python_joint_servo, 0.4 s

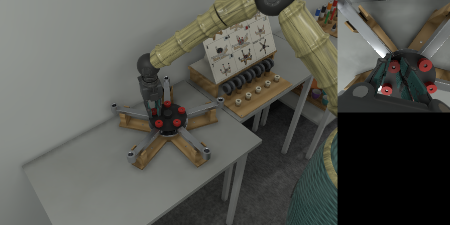R joints 136 4 21 90 -22 -51 65, 812 -77 110, 0 0 -100, -61 -79 0, 24. Torso joints 532. Camera 192 629 1033, 43 -56 -71, -82 -57 -4
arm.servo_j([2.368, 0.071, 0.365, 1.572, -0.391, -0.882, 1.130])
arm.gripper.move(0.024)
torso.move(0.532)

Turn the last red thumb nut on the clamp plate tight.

arm.servo_j([2.412, -0.086, 0.191, 1.572, -0.089, -0.844, 1.799])
arm.gripper.move(0.016)
torso.move(0.531)
